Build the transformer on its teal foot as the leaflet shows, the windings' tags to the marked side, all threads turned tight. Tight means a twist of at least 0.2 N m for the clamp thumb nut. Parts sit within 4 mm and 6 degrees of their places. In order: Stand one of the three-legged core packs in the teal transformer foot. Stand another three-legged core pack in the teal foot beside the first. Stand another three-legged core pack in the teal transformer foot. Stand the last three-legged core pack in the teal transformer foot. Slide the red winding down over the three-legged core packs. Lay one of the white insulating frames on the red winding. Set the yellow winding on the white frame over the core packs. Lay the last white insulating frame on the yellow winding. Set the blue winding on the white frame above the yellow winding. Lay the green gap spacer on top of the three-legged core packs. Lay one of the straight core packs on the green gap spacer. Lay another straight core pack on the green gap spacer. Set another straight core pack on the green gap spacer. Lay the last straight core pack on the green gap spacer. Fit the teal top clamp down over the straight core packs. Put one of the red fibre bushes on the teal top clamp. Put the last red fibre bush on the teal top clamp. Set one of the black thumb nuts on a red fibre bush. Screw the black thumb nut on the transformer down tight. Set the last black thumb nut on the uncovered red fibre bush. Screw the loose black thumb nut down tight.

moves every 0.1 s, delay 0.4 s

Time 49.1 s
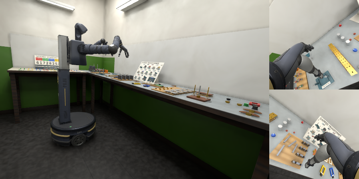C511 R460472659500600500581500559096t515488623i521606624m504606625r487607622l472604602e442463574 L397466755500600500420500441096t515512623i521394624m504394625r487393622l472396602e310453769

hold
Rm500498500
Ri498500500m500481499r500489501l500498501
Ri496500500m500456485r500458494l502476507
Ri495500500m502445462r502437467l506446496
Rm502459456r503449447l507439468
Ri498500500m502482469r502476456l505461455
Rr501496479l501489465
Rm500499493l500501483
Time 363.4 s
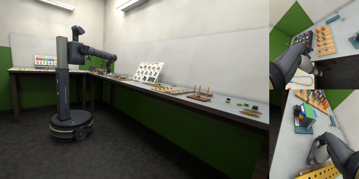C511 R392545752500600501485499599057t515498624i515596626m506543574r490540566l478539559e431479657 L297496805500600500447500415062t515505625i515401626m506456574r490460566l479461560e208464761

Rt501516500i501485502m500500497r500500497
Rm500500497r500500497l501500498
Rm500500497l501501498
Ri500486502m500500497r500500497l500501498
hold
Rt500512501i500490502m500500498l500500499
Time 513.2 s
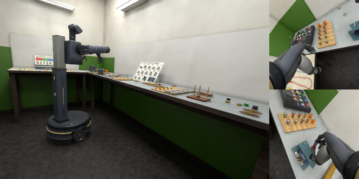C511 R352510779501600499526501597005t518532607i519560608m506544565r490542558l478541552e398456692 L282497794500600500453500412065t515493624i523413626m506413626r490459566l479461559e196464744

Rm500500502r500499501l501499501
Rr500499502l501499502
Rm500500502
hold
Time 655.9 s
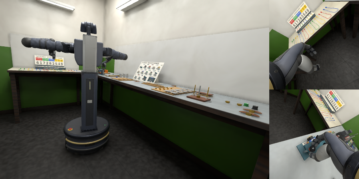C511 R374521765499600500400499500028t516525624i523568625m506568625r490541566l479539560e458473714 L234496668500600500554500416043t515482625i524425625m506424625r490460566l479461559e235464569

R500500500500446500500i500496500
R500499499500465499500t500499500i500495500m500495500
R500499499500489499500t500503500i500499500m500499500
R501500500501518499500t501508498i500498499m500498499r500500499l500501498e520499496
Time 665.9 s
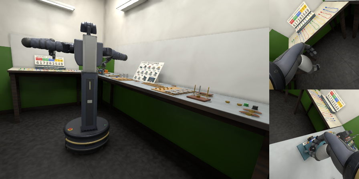C511 R374521765499600501408499538018t515529624i523563625m507563626r490540562l479539556e462472712 L234496668500600500554500416043t515482625i524425625m506424625r490460566l479461559e235464569

R501499500500547500500t501508499l500501498
R501499501500552500500t502509498i499497499m499492497l500501498
R501500501500555500500t503508498i499498500r500501499
R499500500500556500500t504509498i499496499m499495498l500501499
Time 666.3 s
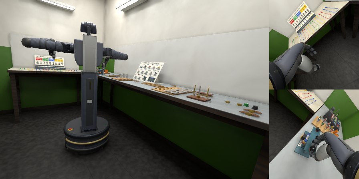C511 R374521765500600501453499588019t514529624i524563625m507563625r490541558l479540553e462472712 L234496668500600500554500416043t515482625i524425625m506424625r490460566l479461559e235464569

R498499500500556500500t505510498i499495499r499501499e450505520
R497499500500552500500t505508498i500496499m500498499r500501499e451499517
R496500500500534499500t503502500i500499500m500501501r501500500
R496500501500514499500t503498500i500502500m500503501r500499501e484494505 L499501500
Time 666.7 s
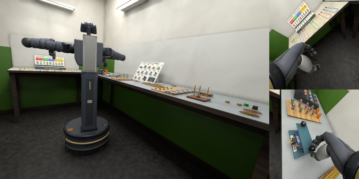C511 R375521765500600501531499595016t511530624i523563625m506558624r490542557l478542551e448475720 L235496668500600500554500416043t515482625i524425625m506424625r490460566l479461559e235464569

Rt505496501i500503500m500504501
Rt504496500i500504500m500505500
Rt502496500i500505500m500505500 L500500500
R500500500i500502500
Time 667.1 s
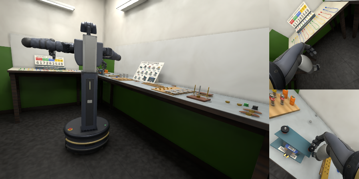C511 R374521764501600502566498575017t508529624i523563625m506559624r491542557l478542551e435474724 L234496668500600500554500416043t515482625i524425625m506424625r490460566l479461559e235464569

R501500500t501498500i500501500m500504500r500500501l500499501
Rt501498500i500502500m500505500r500499504l501498505
Rt502499501m500505501l500499503
R500500500500492500500t502500500m500502501l501498503
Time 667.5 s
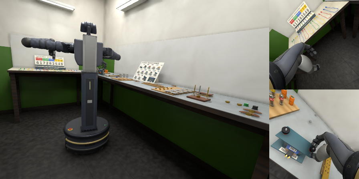C511 R374521765501600501566498575027t512524624i523568625m506565624r490541557l478542551e434473725 L234497668500600500554500416043t515482625i524425625m506424625r490460566l479461559e235464569

R499500500500472500500r500500502l501498503
R500500500500455501500r500500502
R501499499500448501500r500500502l500500502e546492483
R501499499500455500500t500506500i500495500m500495500r500500504l500501503
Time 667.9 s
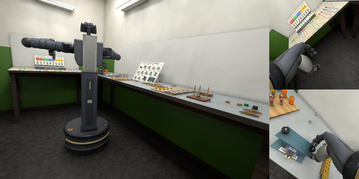C511 R374521765501600501563498578032t514523625i523570625m506570625r490540561l478540555e436473724 L234496668500600500554500416043t515482625i524425625m506424625r490460566l479461559e235464569

R500499500500475500500t500510500i500490500
Rt500506500m500495500
R498500500t500498500i500496500m500495500
Rt501505499i500499500m500498500
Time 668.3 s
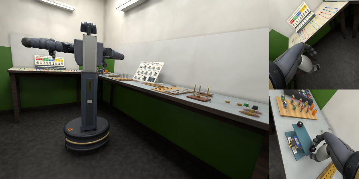C511 R374521765500600501502499600029t515525624i523569625m506568625r490540564l479539558e452471718 L234496668500600500554500416043t515482625i524425625m506424625r490460566l479461559e235464569

Rt503521493i499492497m500493496r500501498l500500498
Rt505535486i498485494m500487493r500500497
Rt505536484i497484493m500486493r500500497l501500497 L500500500
R500499501500508500500t506537482i497482492m499485492r500500497
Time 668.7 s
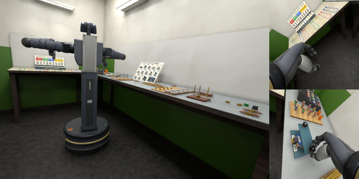C511 R374521765500600501495499600020t514528624i524563625m506562625r490540566l479539560e453471717 L234496668500600500554500416043t515482625i524425625m506424625r490460566l479461559e235464569

R499499501500527500500m499485493r500500497l501501497
R500500501500544500500r500500497
R500499501501552500500t509536483r500500497l500500498e456505516
R500499501501545499500t507522492i497490497m499490496r500500499l500500499e460498513
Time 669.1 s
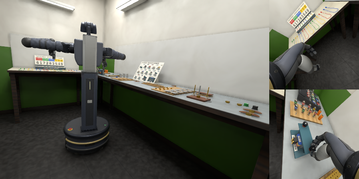C511 R374521765500600501499499600016t513531624i524562625m507561624r490540563l479539557e453471718 L234496668500600500554500416043t515482625i524425625m506424625r490460566l479461559e235464569

R501499501500526499500t503503499i499499500m499497499r500500501l500500501
Rt504498500i500502500m499500499
Rt504497500i501504500m499501499
Rt504497500i501505500m500503499
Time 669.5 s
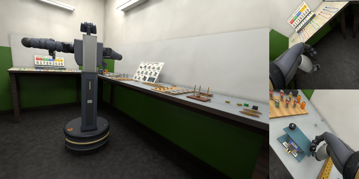C511 R373522765500600501560499580015t507532623i524560624m507563625r490540560l479540554e437472724 L234496668500600500554500416043t515482625i524425625m506424625r490460566l479461559e235464569

Rt503494501i500507501m500506501r500500501l500500501
R499500500t505494501r500500502l500500502
Rt505496501i499504501m500504501
R500500500500492500500t503500500i499501500m500501500r500500502l500500502
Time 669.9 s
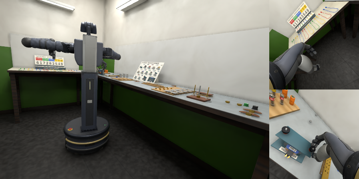C511 R374521765501600501566499575022t509527623i525564624m506564624r490540561l479540556e435472725 L234496668500600500554500416043t515482625i524425625m506424625r490460566l479461559e235464569

R500500500500472500500t501501500r500500502
R501500500500456500500r500500502e539492488
R501499499500449501500r500500502l500499501
R501499499500456501500t501506500i500494500m500494500
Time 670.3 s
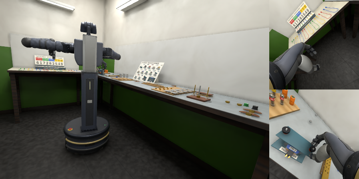C511 R373521765501600501562499578032t514522624i524570625m506570625r490540563l479540558e436472724 L234496668500600500554500416043t515482625i524425625m506424625r490460566l479461559e235464569

R500500499501475500500t501502500i500499500m500500501
R499500500t501513498i499494499m500495499r500500499l501500499
Rt500503500i500496500m500496500r499500500l501500500
Rt500498500i500497500l500500501
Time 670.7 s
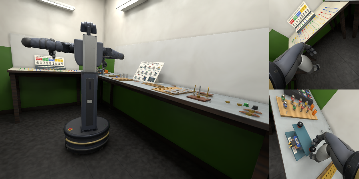C511 R374521765500600501502499600029t515524624i524568625m506568625r490540566l478539559e452470718 L234496668500600500554500416043t515482625i524425625m506424625r490460566l479461559e235464569

Ri500497501m500499501r500500501
Rt501509498i499497499m500497498r500501500
Rt502525493i499490497m499490496r500500497l500500498
Rt503532488i498487494m499486493l501500497
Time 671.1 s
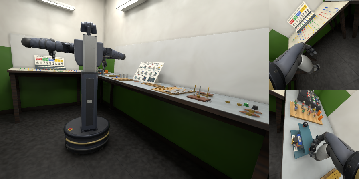C511 R373521765500600502495498600021t515528624i524563625m506564625r490540566l479539559e453470717 L234496668500600500554500416043t515482625i524425625m506424625r490460566l479461559e235464569

Rt503528489i498488495m499488494r500500497
R500500501500508500500i498487495m500487494r500500497l501501497
R500500501499527500500i498488496m500488495r500500497
R501500501500544500500t504530487i498486495m500486494r500500497l501501498e462502516
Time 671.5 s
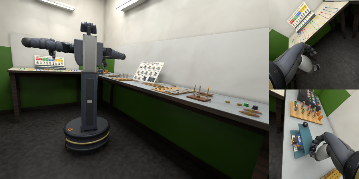C511 R373521765500600502495498600016t515531624i524561625m506563624r490540564l479539558e453470718 L234496668500600500554500416043t515482625i524425625m506424625r490460566l479461559e235464569

R501500501500552500500t506533485i497484494m499484493r500501497l500500498
R502499501500545500500t509535484m499483492l500500498
R502499500500525499500t512534485r500501497l500500498
Rt515532486i496488495l500501498
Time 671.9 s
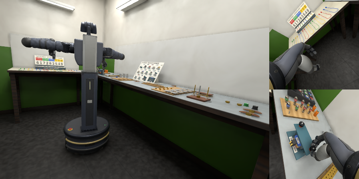C511 R373521765500600501539499592015t510532623i525560624m506563624r490540560l479540555e445471721 L234496668500600500554500416043t515482625i524425625m506424625r490460566l479461559e235464569

Rt516530487i496489495m500484492r500501498
Rt516527489i497490496m500486494l500501499
Rt515526489r500501499l500501499
Rt514526489m499488494r499501499
